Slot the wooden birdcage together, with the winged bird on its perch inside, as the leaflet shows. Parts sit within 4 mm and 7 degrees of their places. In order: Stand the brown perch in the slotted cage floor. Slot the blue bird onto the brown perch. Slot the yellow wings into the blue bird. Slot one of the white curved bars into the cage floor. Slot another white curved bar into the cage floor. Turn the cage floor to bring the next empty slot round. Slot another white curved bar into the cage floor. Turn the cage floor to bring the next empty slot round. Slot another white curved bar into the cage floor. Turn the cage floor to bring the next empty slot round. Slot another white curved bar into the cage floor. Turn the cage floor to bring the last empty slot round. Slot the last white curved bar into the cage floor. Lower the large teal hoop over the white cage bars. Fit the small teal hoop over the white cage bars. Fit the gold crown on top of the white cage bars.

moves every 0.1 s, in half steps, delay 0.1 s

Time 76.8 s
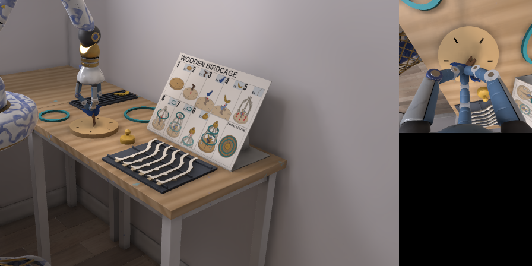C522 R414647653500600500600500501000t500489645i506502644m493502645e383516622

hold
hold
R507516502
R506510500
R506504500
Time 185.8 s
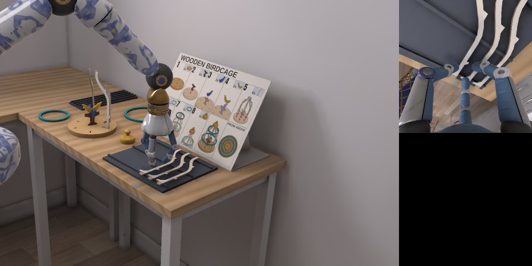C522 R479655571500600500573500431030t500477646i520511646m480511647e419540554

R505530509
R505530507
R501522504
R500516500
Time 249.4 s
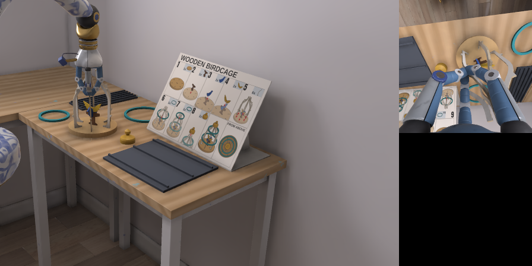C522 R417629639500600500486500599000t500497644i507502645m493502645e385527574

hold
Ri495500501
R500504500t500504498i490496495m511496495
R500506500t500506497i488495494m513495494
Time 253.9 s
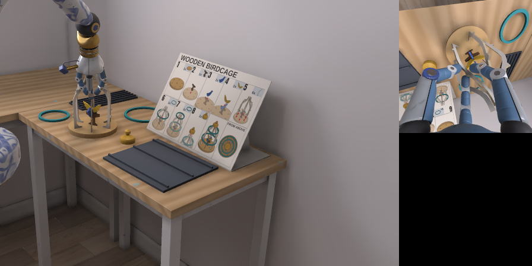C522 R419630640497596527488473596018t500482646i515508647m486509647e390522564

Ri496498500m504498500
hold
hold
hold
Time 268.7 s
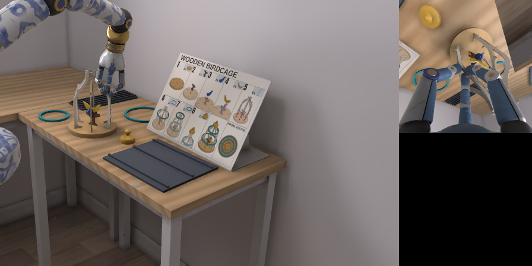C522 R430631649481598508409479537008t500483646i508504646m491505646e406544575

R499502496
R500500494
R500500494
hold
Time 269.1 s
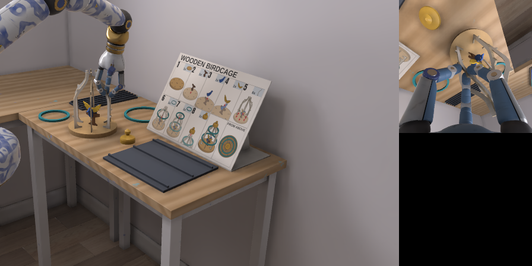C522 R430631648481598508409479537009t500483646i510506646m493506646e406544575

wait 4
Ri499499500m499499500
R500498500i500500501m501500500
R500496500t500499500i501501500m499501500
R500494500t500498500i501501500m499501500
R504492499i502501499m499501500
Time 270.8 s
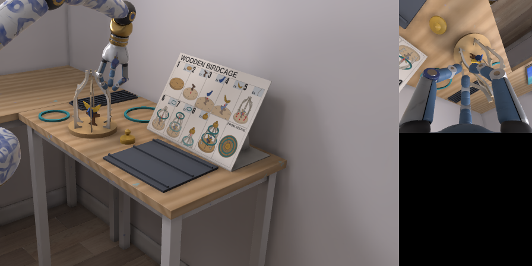C522 R433623643481598507410480538018t500483646i514509647m485509647e406538570

R459450417490524495500
R452454415489530494500
R448454415491534493500
R444456415492534490500
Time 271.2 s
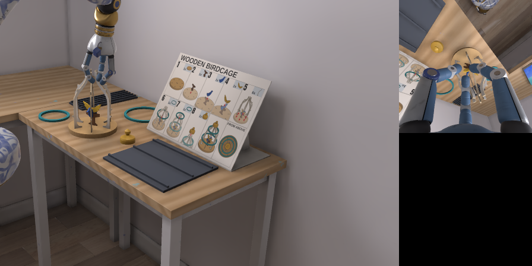C522 R425613626486599503416487552019t500483646i515509647m485509647e396521558

R440458418493532488500
R434458423492524486500
R436462428495514487500
R450470442496506491500
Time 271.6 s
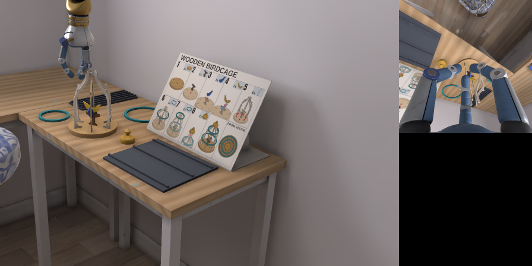C522 R413604609496600502429496570019t500483646i515509647m485509647e378508544

R468480461
R485490482
R494496496498498501500
hold
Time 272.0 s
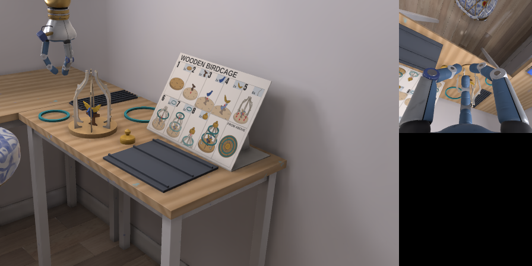C522 R406599600500600501431500572019t500483646i515509647m485509647e368504535

R500500500
hold
B505502500
B514504500
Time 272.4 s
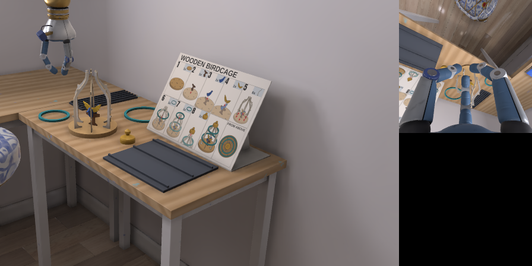C522 R405599600500600500430500571019t500483646i515509647m485509647e368504535

B524507500
B532509500
B538511500
B540512500
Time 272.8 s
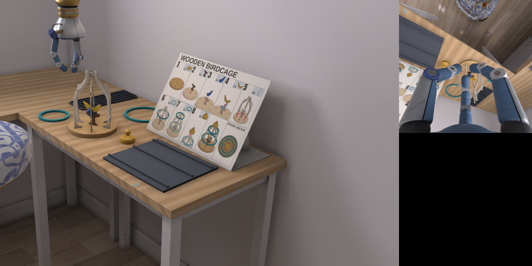C522 R412599609500600500430500571019t500483646i515509647m485509647e373504543

B541512500
B537511500
B532509501
B525507501
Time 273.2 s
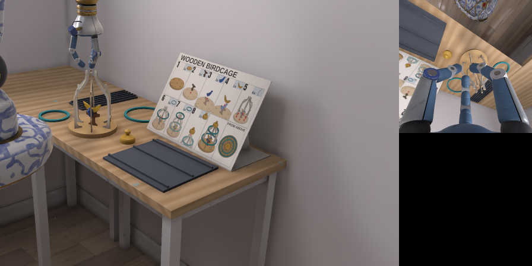C522 R421599624500600500430500571019t500483646i515509647m485509647e383504557

B515505500
hold
hold
hold
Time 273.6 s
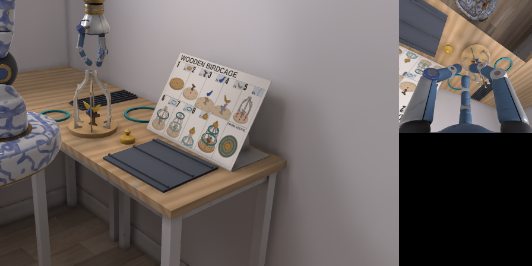C522 R424599629500600500430500571019t500483646i515509647m485509647e387504564

hold
hold
hold
hold
Rt500494502i504503502m495502502
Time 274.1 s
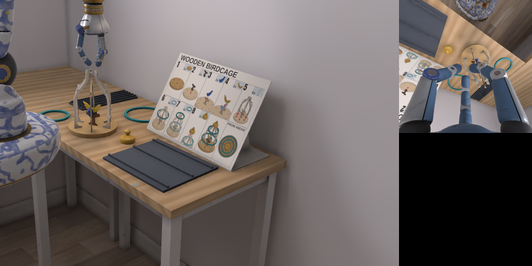C522 R424599628500600500430500571019t500483646i515509647m485509647e387504563

Rt500477506i520512505m480511505
Rt500459505i539523504m460523504
Rt500448500i548527499m452528499
Rt500457495i538521495m462522495
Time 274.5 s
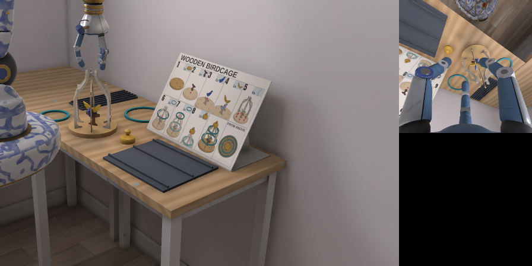C522 R424599629500600500430500571081t500451653i542524652m458524653e387504563

Rt500476494
Rt500491496
hold
hold
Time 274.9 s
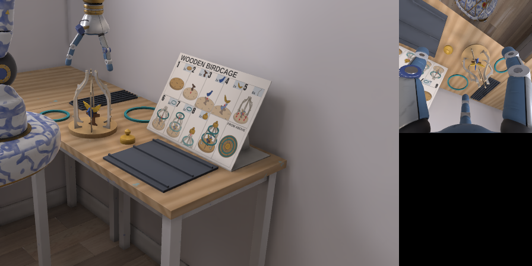C522 R424599629500600500430500571142t500418647i571540647m429541647e387504563

R516506507t500502500i499500499m501500499
R534514517t500512500i494497499m506497499
R562526534t500513500i490495499m510494499
R583534547t500511500i490494500m509494500
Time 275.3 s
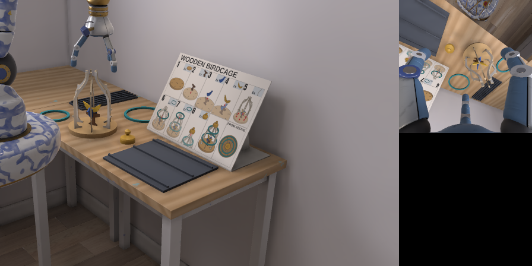C522 R429601631500600500430500571136t500426647i567538647m433539647e390505566

R586544561t500507500i489494500m510494500
R579550570t500505500i489494500m510494500
R561558580t500504500i489494500m510494500
R546564587t500505500i489494500m510494500
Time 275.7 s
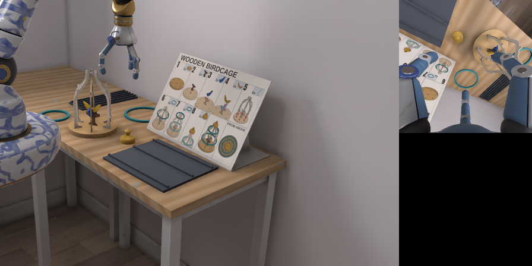C522 R446611644499600499430500571109t500436647i553531646m446531647e406513579

R527568592t500506500i489494500m510494500
R513570594t500508500i489494500m510494500
R502574594t500509500i490494495m510494497
R494578590t500509500i490494491m510494493
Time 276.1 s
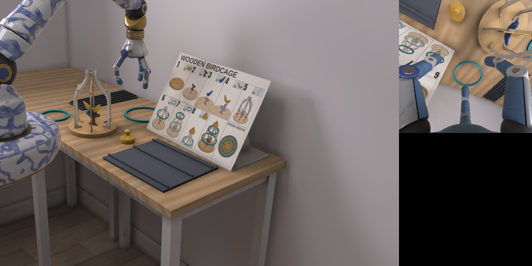C522 R452626663500600499430501571085t500444647i540523646m458524647e416528596

R490584581t500509500i489494487m511494489
R490590564504502499500t500509499i490494491m511494489
R497594527t500511493i490494495m510495493
R507590491t500512489i491494498m509495496
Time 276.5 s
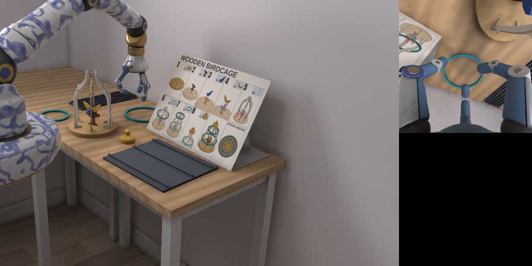C522 R450644678500600499430501572056t500455646i526516634m472516635e419546610

R510570475t500512488i495497499m508495499
R507548478t500511492i496498499m505497499
R504530488t500508496i498499500m503498500
R502516495t500506499
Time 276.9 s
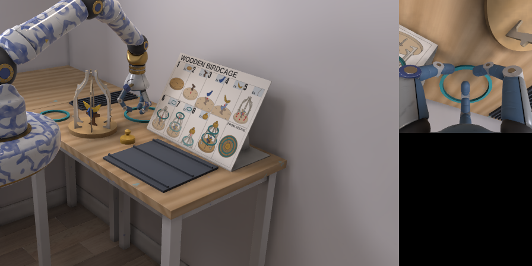C522 R452658674500600500430500572033t500471633i519511632m480511633e422552611

R499506498t500505500
Rt500505500
Rt500503499i499499499m502499499
Rt500504498i496497497m505498497
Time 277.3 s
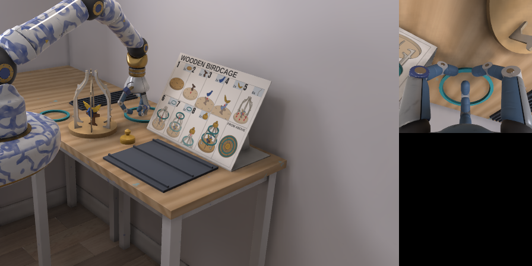C522 R452659673500600500430500572027t500478633i518511632m481510633e422552611

Rt500500499i499499500m501500500
Rt500500501i501501501m499501501
hold
hold
R501512504
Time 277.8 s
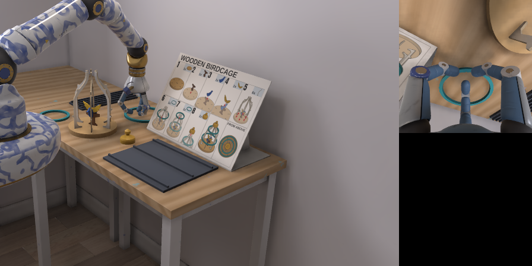C522 R452659673500600500430500572025t500479633i518510632m483510632e422552611

R501526508
R500538511
R502538510
R502528506
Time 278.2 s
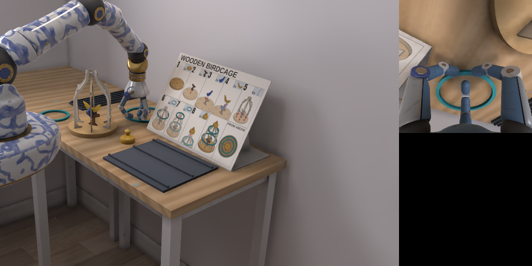C522 R452665675500600500430500572026t500479633i518511632m482510633e423556613

R501518502
R500508500
hold
hold
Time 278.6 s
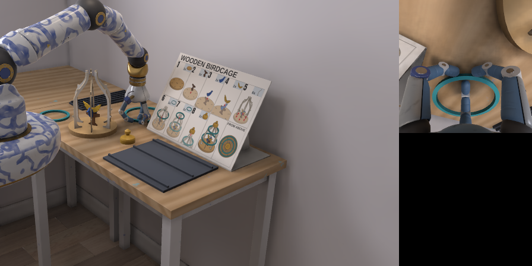C522 R452669676500600500430500572026t500479633i518511632m482510633e423560614

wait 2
Rt500503500i498499500m502498500
Rt500505500i496498500m504497500
Rt500505500
Rt500504500i496498500m504498500
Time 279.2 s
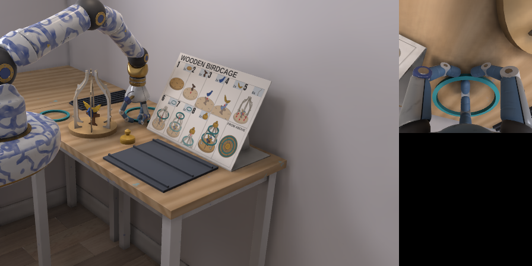C522 R452669676500600500430500572020t500482633i516509632m485509633e423560614

Rt500504500i496497500m504498500
Rt500504500i496497500m504498500
Rt500502500i496497500m501500500
Rt500501499i498500499m503498498
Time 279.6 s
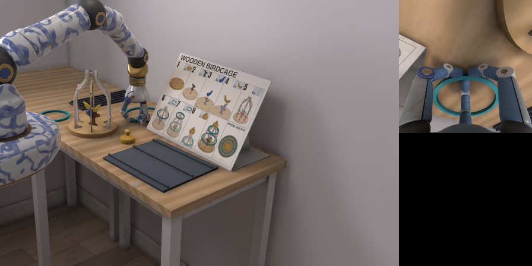C522 R452669676500600500430500572012t500486633i512506633m488507633e423560614

Rt500502498i497499497m505496496
Ri497500497
Rt500503498i496499498m506496496
hold
Ri496500499
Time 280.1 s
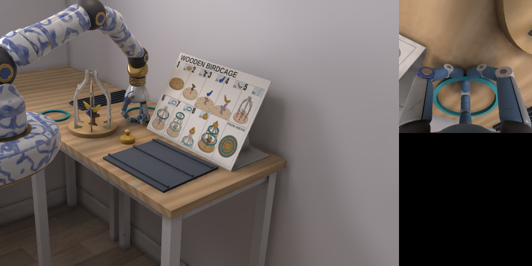C522 R452669676500600500430500572010t500487632i511505631m488507633e423560614

hold
hold
R500492500
R500486500
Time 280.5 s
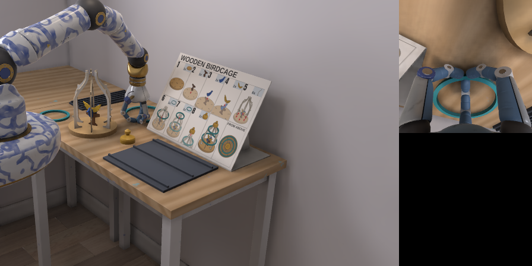C522 R452669676500600500430500572009t500487632i510505632m488507633e423560614

R500480500i497502499m506495497
R499478498
R499476498
R500474500
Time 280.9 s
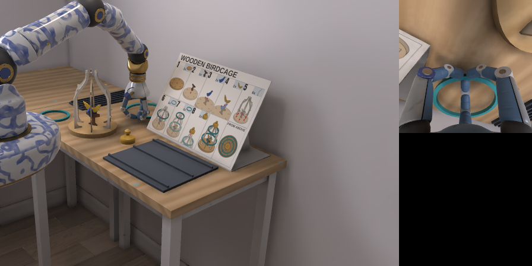C522 R452664675500600500430500572009t500487632i510505632m488507633e423557614

R501468502
R500468500
R499480498
Rt500502499i497503499m506495495
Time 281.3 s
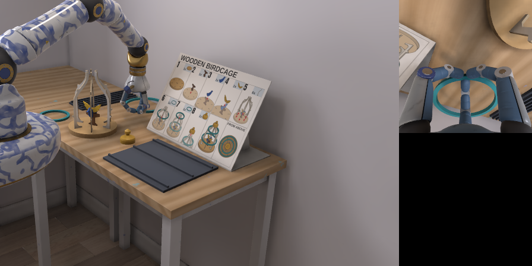C522 R452658676500600500430500572009t500487632i510505632m488507633e422554612

hold
hold
R500490500t500503498i496502498m508494493
R499474496t500505497i493500497m511492492
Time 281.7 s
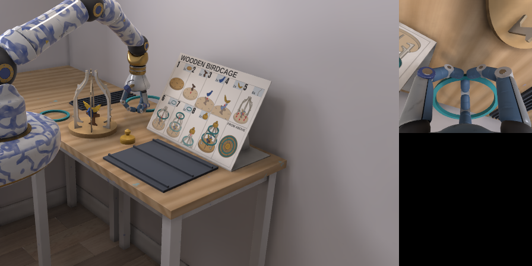C522 R452658676500600500430500572009t500487632i510505632m487506633e422553612

R496440489503498497500i492500496m511492491
R494410479507498495500m511492492
R489390466508502493500t500506496i493497494m511495493
R484384453510506492500i493497495
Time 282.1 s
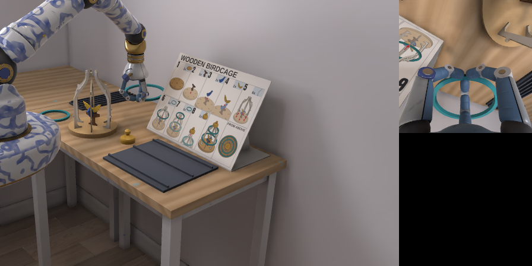C522 R452644673503600504430500571008t500488632i509504631m487506633e420544608

R477390440510510494500
R471400425510514494500i494500498m511494493
R462414412510518494500
R453428405510518494500
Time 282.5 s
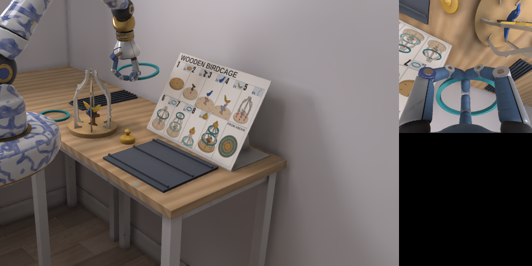C522 R446622660510599512436497577006t500489631i508501630m488508633e410522591

R441440398510518494500t500504497i495502498m510492492
R433450397510516494500
R418462409510510494500
R405474427511504496500
